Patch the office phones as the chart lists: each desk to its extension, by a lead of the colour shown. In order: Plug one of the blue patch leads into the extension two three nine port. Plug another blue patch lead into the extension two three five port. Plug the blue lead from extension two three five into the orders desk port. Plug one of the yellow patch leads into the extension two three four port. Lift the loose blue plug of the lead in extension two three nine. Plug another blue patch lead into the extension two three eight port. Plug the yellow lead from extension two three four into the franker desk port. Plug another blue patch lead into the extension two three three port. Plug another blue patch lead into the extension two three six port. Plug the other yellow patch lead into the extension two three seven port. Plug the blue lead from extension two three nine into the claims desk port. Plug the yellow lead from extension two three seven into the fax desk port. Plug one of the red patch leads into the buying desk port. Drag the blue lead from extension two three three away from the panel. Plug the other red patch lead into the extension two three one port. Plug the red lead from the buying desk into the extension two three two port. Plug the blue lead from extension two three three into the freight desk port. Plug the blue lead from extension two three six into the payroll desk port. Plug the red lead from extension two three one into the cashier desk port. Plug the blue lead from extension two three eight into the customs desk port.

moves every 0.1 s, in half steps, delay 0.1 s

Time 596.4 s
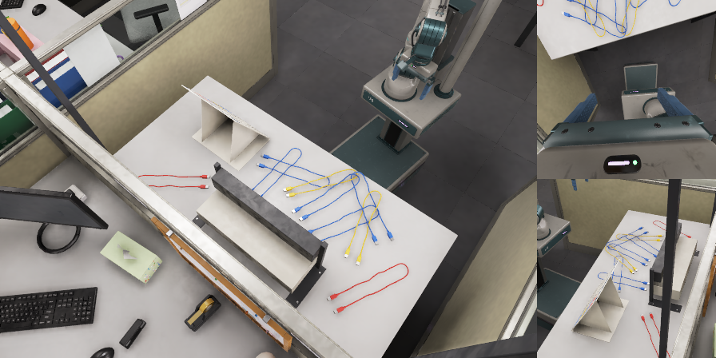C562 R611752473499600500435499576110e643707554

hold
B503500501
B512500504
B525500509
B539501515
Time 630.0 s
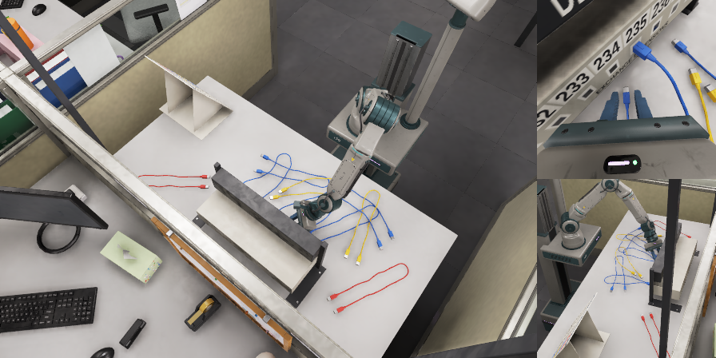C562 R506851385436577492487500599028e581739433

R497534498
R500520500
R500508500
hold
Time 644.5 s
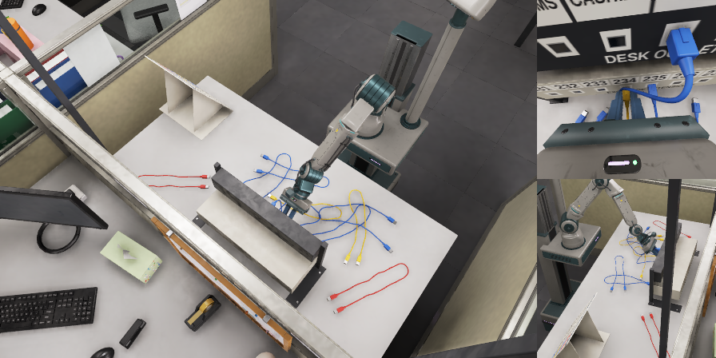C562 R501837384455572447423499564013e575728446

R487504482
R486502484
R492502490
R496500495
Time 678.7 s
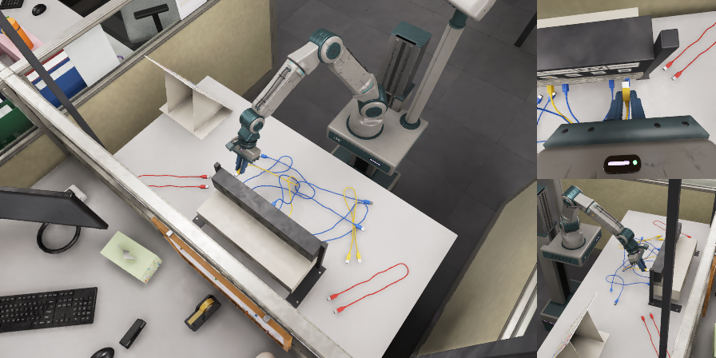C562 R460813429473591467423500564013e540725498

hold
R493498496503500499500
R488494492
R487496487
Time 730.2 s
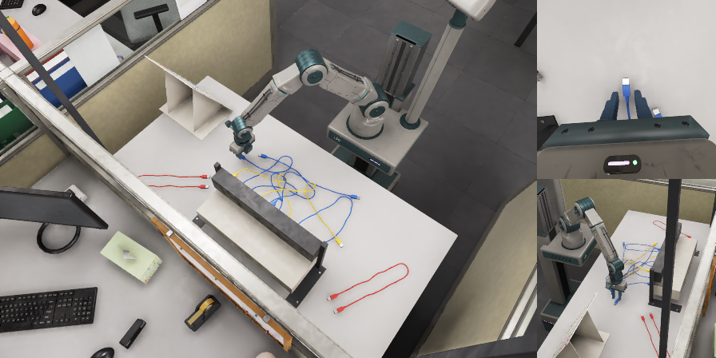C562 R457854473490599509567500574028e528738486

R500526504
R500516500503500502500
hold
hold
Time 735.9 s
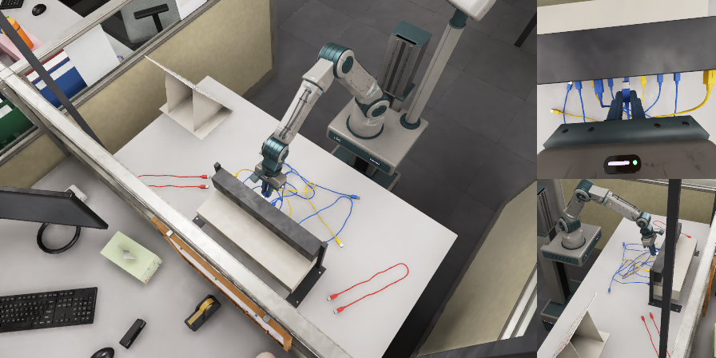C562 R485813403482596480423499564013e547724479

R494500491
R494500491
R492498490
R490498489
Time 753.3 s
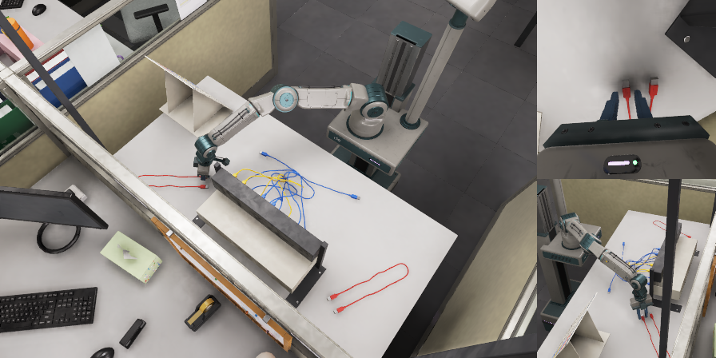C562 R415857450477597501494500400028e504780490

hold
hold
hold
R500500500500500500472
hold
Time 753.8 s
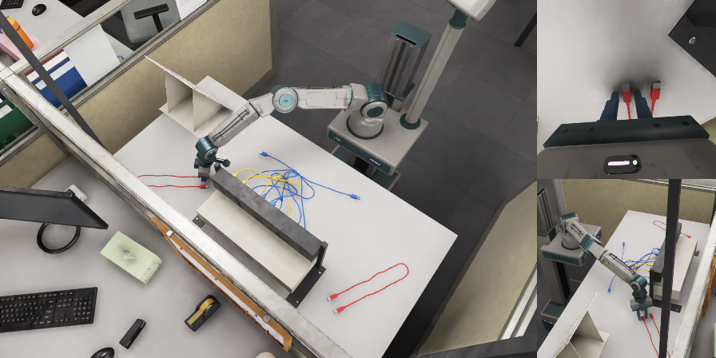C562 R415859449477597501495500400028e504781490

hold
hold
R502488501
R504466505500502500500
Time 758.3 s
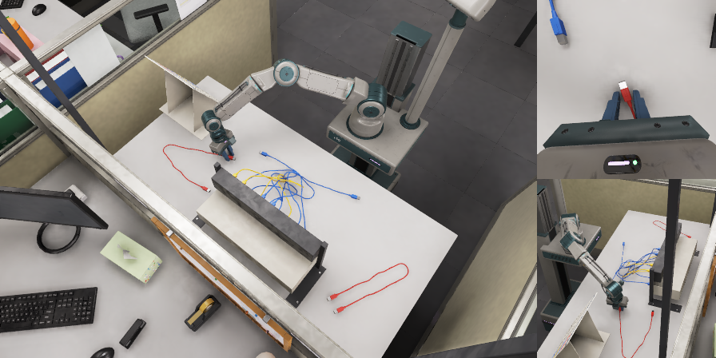C562 R443860474520597487446500416023e506772515

R500500500
hold
R500500500500500500477
hold
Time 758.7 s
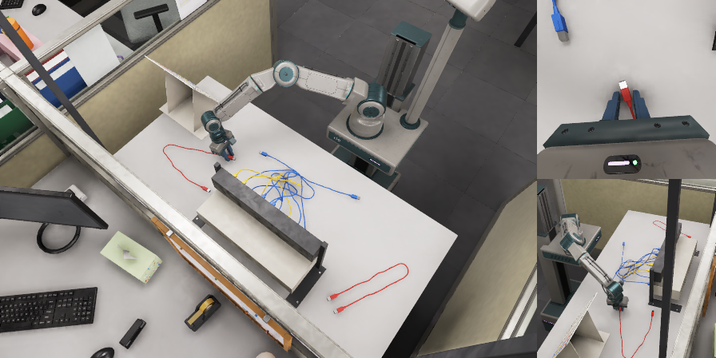C562 R443860474521597488447500415023e506772515

hold
hold
hold
hold
R500476500
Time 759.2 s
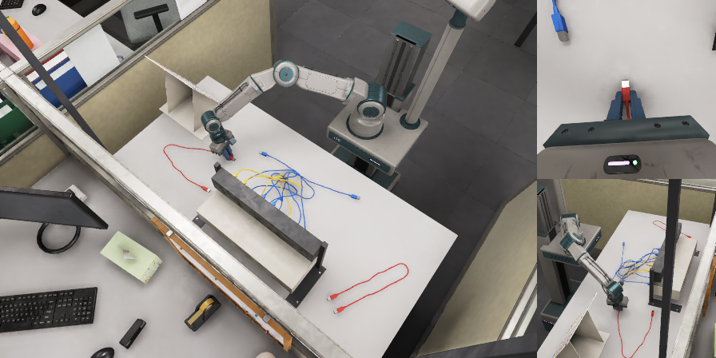C562 R443860474521597488447500415013e506772515

R501448498
R503418495500504500500
R507406493500510500500
R514402483500520500500
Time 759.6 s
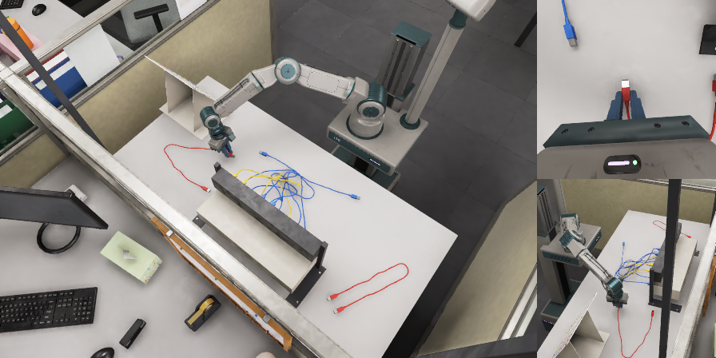C562 R443853474520597487447500415013e508768515

R521404475501530498500
R523412467501536498500
R524420466501538498500
R524426466498538499500
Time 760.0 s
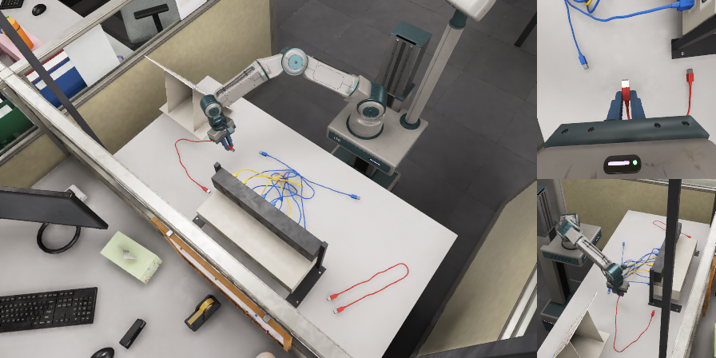C562 R446831469517597484431500427013e514755514

R526426467498540499500
R526430467500540500500
R527432465501538498500
R531438463501538498500
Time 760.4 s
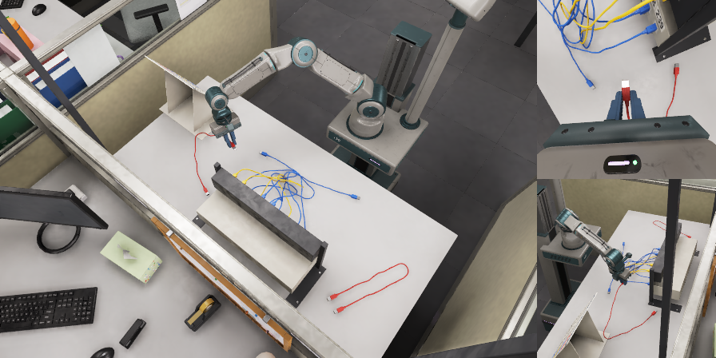C562 R451816462512597479414500450013e522743513

R535444460500538500500
R540452459500538500500
R543458459500538500500
R544466457501540498500
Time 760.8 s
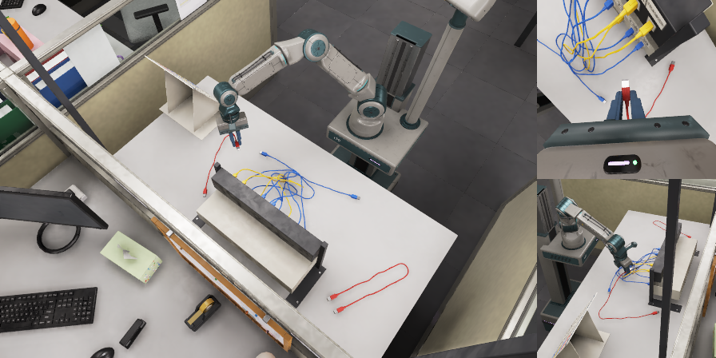C562 R457805455507597477404500472013e531733509

R549472453499540497500e547460482
R554480449500538500500e550462482
R556488450500538500500
R559496448500538500500
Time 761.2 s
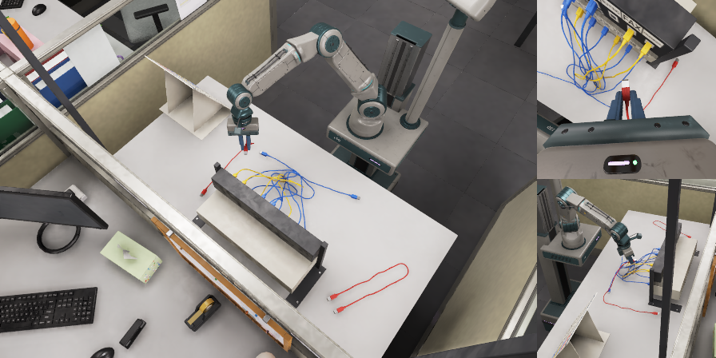C562 R468798444499597476400500503013e541724505

R559500448500540500500
R560504451501540498500
R556508453501538498500
R550518456500538500500
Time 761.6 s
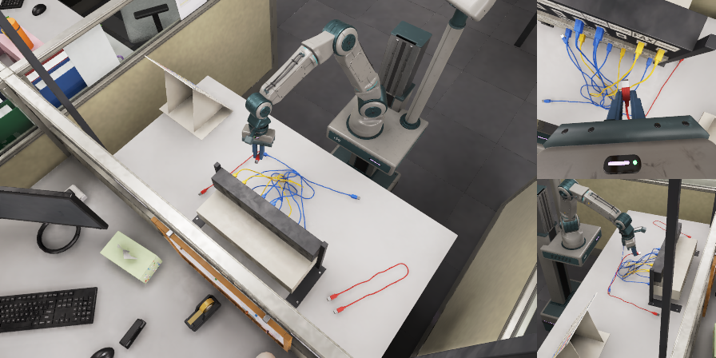C562 R479798435493597477404500528013e552718499

R538528460500538500500
R515544465500536500500
R490558467500532500500
R470556462500524500500
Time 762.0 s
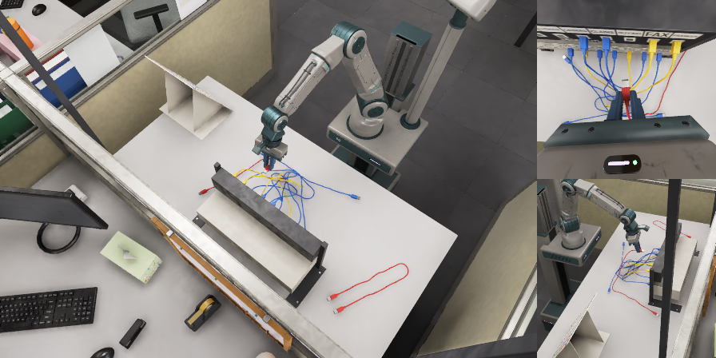C562 R488803425487597480417500555013e556716493

R460538455500512500500
R461522456500504500500
R468514465
R480508480
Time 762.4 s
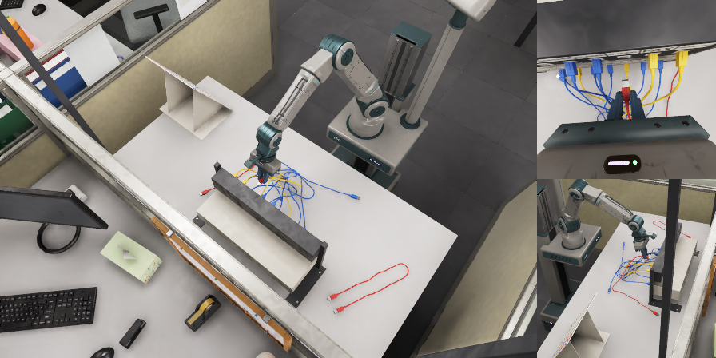C562 R481812416485597482423500564013e547722486

hold
hold
hold
hold
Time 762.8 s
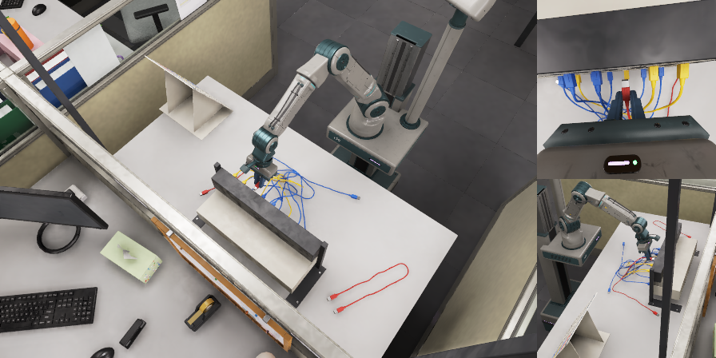C562 R478813414485597482423500564013e544724484

R494498494
R490498489499500502500
R488498485
R490498486
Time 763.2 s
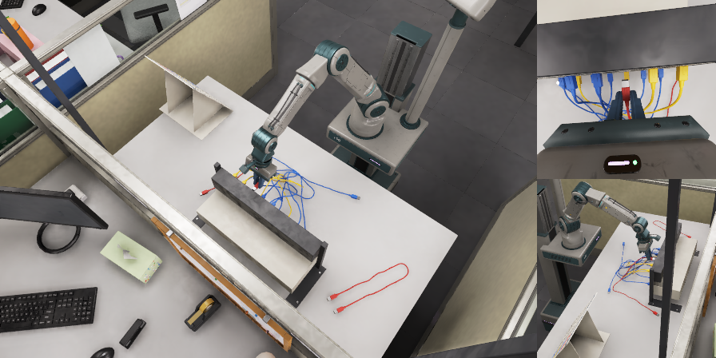C562 R477813413484597481423500564013e544725484

R490498489
R492500490
R494502491
R494500491
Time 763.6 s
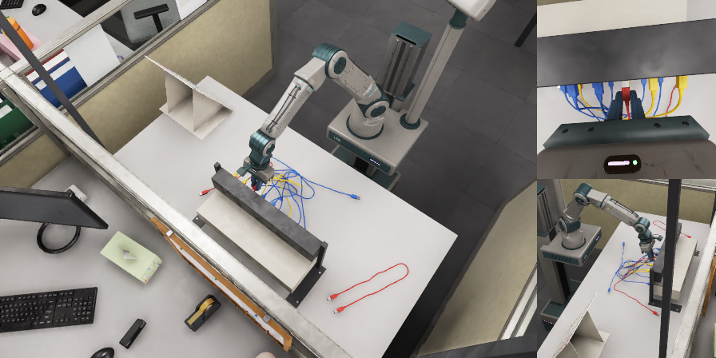C562 R475813410484597481423500564013e542726482

R492498490
R490498489
R488500485
R488500485
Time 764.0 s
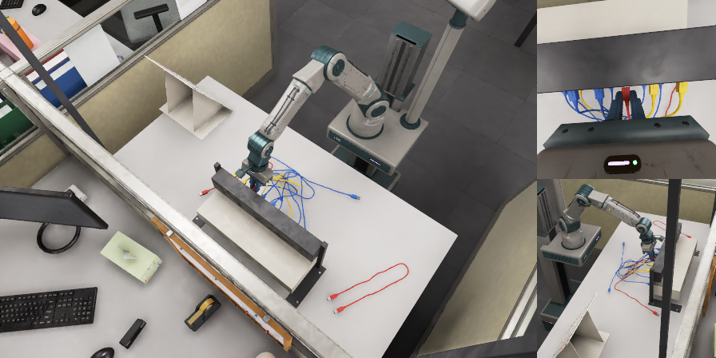C562 R474813409484597482423500564013e541728481

R486502484
R485502483
R489502488
R490502489
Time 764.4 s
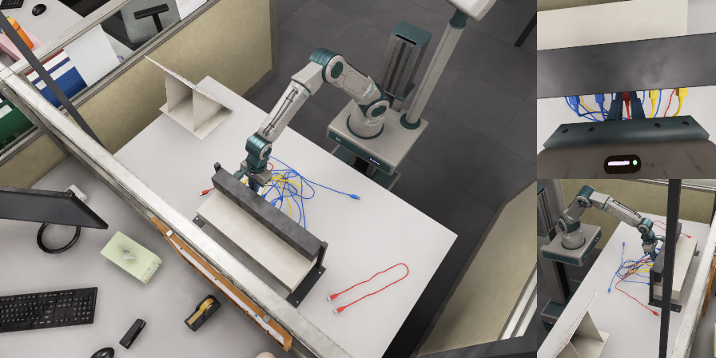C562 R473813408485597482423500564013e539729479

R494500494
R500500500
hold
hold
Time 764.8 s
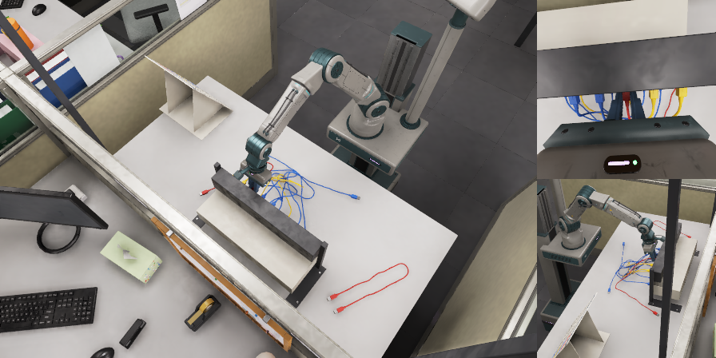C562 R473813408485597482423500564013e540729480

R500498500500500500515
hold
hold
hold
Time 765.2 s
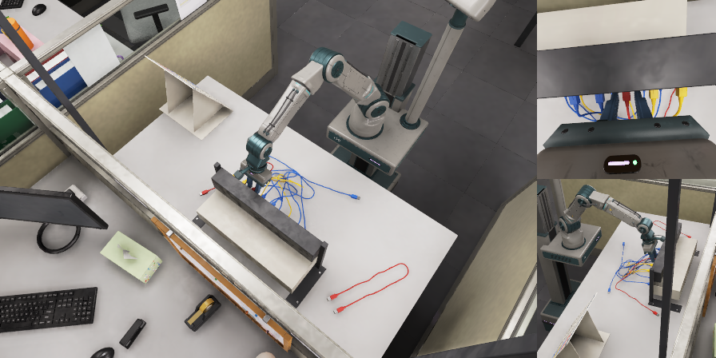C562 R473813408484597481423500564028e540728480

hold
hold
R503498502
R513486513e511486516
R526472526499500502500e527472529
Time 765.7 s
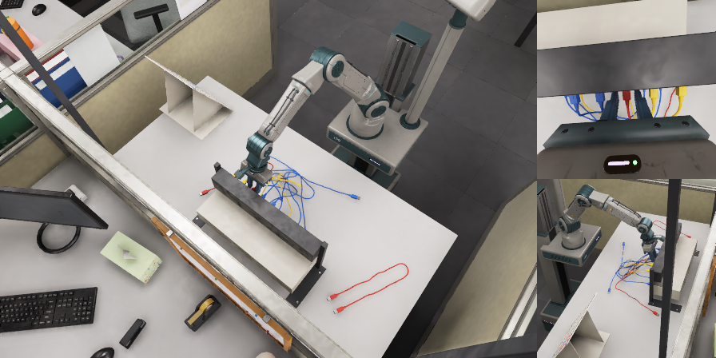C562 R474813408484597481423500564028e541728480

R543458532498498503500
R559450523496494502500
R574452495492490505500
R585462467487484509500
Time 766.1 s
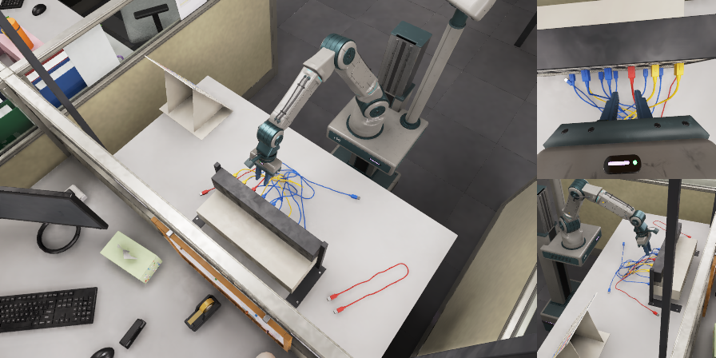C562 R481805413483596479422499563028e549721486

R591484447486480510500
R592508442485480509500
R585536445485482509500
R576558451486484507500
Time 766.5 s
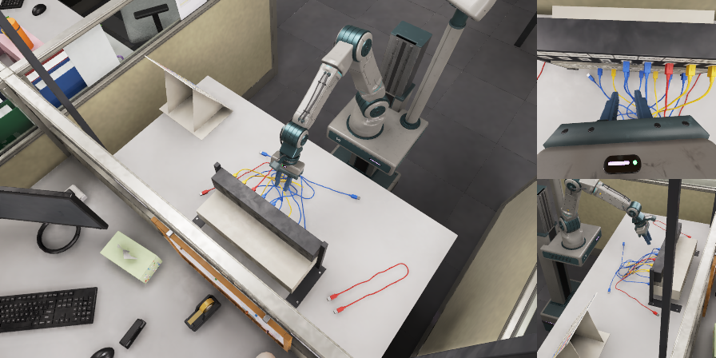C562 R502802403480592466414500551028e561715488

R568574456487486506500
R561584461488488504500
R556586465490488505500
R551588468491490504500
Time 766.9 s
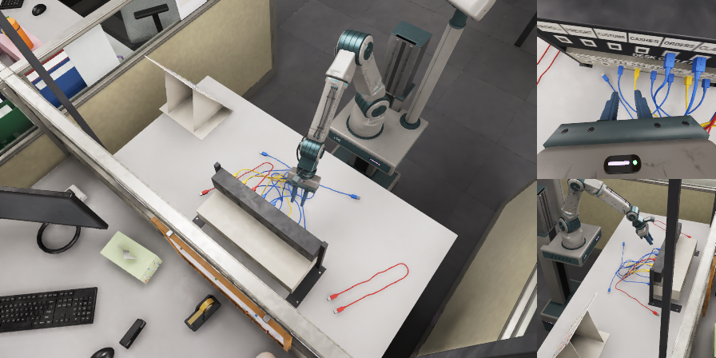C562 R514815395479588457410500543028e562715484

R537588476492492502500
R523588486494494501500
R510586495
R504582498
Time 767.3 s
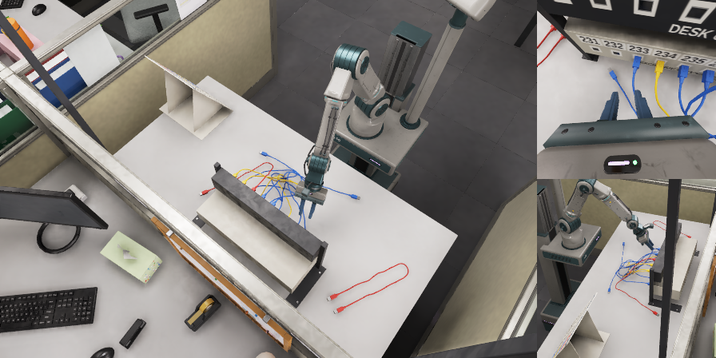C562 R522836389481585451407500537028e558720474

R500570500
R499554502
R501530503
hold
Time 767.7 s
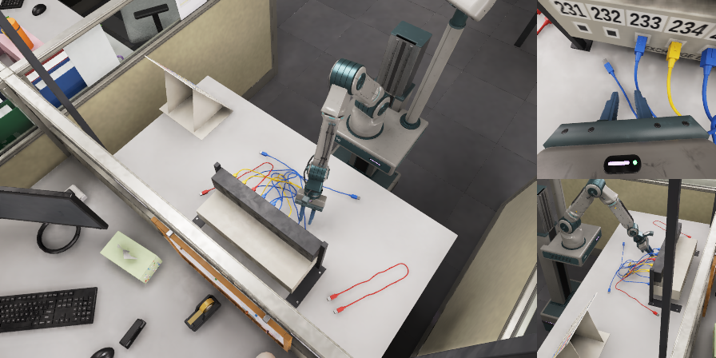C562 R523849389481585451407500537028e555725463

hold
hold
R501518498
R504536498
R504546498
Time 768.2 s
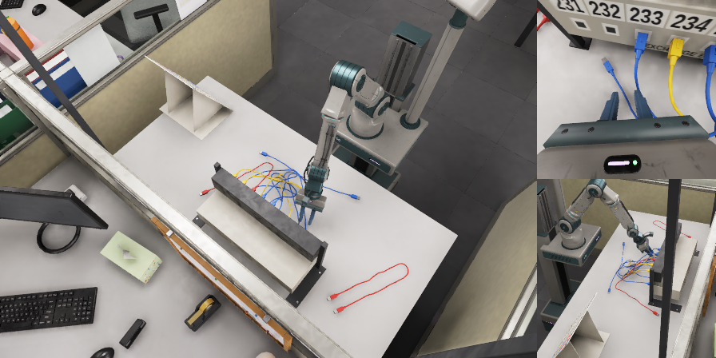C562 R523850389480585451407500537028e555727461

R501540498500502500500
R500522500
R500508500
hold
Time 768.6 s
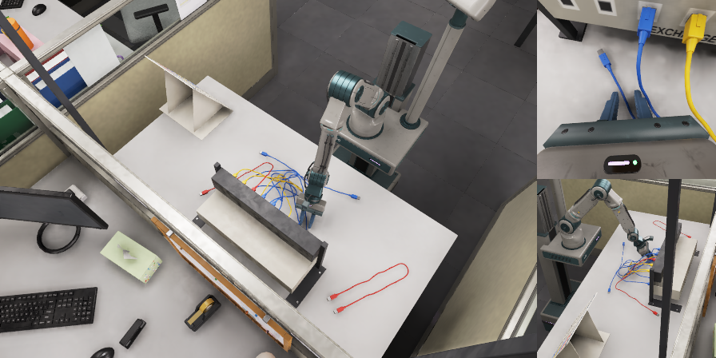C562 R523858389480585451407500538028e554731455

hold
R500500500500500500472
hold
hold
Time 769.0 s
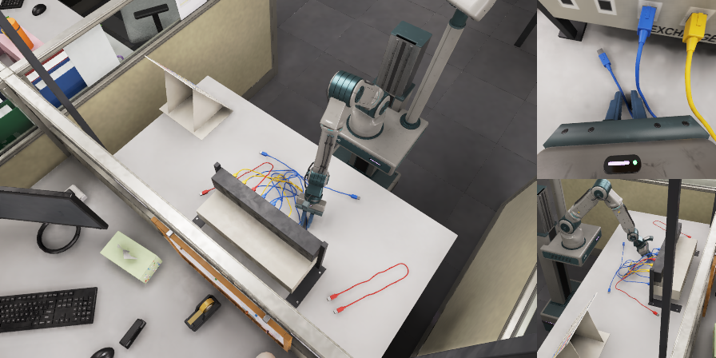C562 R523858389480585451407500538003e554731455

hold
R504492505500496500500
R510478514500492500500
R521472527500486500500
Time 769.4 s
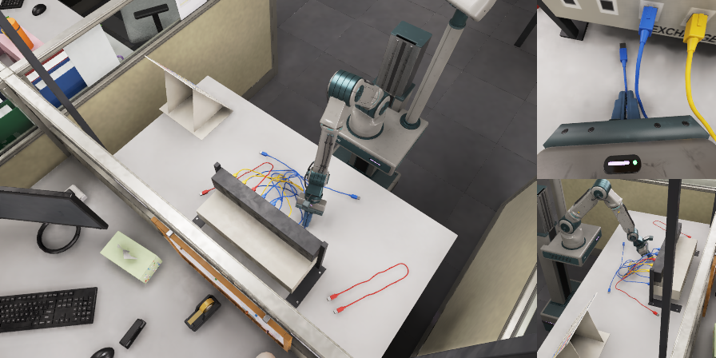C562 R524857389481585451407500536002e554730456

R530476538500480500500
R534484543500476500500
R534490540500474500500
R532494535500474500500
